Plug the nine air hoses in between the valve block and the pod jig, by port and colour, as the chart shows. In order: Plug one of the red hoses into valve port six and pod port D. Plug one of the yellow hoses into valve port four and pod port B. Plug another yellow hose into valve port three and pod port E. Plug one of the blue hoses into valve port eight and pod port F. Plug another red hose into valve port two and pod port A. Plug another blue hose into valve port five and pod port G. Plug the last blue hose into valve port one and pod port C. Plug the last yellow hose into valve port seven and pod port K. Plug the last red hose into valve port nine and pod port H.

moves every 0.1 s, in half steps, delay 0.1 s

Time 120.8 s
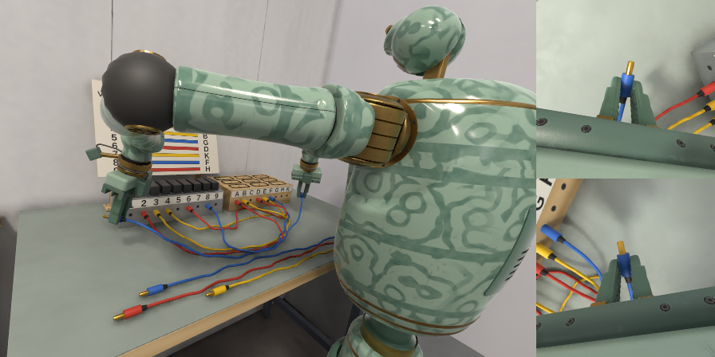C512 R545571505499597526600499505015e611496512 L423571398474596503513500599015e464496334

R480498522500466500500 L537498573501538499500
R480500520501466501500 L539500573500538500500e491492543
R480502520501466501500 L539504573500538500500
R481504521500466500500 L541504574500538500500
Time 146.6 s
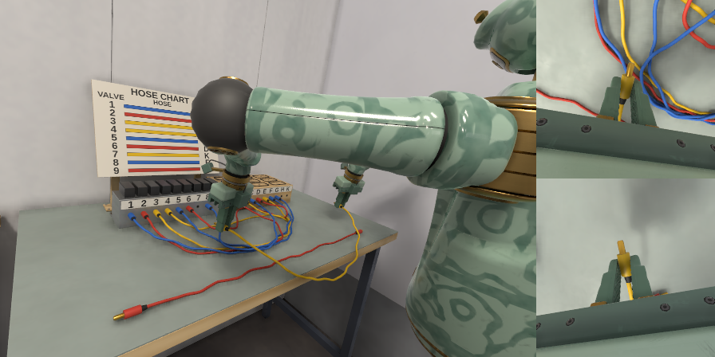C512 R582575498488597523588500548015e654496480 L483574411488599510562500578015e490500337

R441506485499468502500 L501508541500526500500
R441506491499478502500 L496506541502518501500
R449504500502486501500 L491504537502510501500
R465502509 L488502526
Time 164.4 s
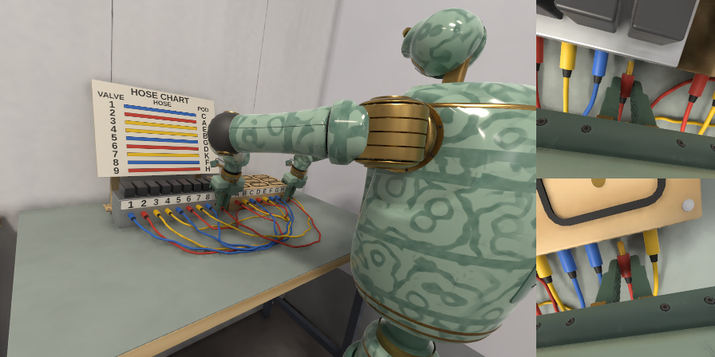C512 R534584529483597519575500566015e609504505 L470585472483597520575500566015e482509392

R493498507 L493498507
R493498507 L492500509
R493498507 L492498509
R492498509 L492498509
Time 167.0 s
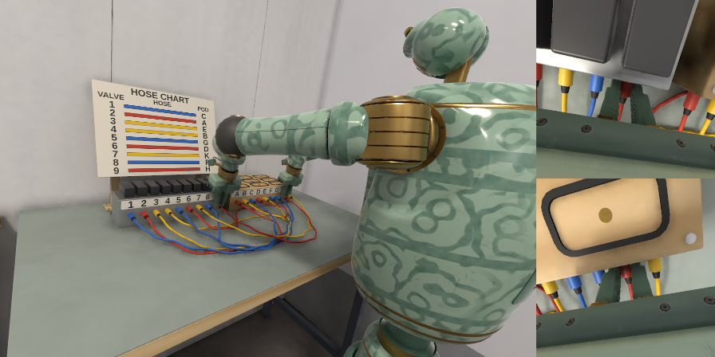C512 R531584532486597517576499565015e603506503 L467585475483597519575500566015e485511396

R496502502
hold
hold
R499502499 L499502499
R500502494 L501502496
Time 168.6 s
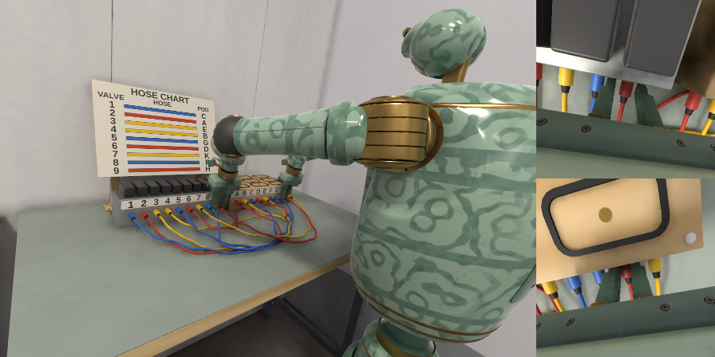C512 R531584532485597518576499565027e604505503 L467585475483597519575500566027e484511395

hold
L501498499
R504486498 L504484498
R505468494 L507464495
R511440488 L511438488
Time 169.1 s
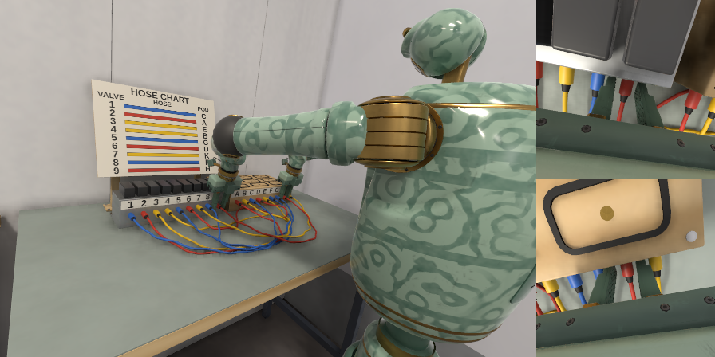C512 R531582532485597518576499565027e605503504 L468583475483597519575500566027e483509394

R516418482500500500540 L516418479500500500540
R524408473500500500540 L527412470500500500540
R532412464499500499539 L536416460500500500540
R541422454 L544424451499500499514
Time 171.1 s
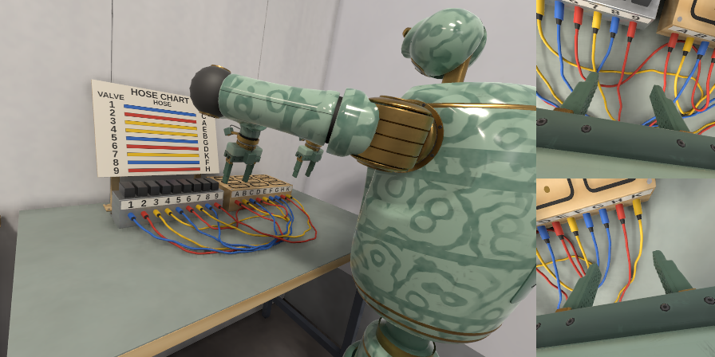C512 R544553517485597517576500565070e623482509 L482554459483597519575500566070e475490378

hold
hold
hold
hold
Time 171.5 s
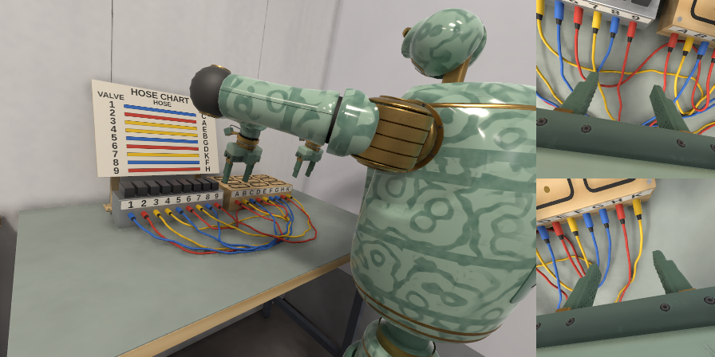C512 R544553517485597517576500565070e623482509 L482554459483597519575500566070e475490378

done
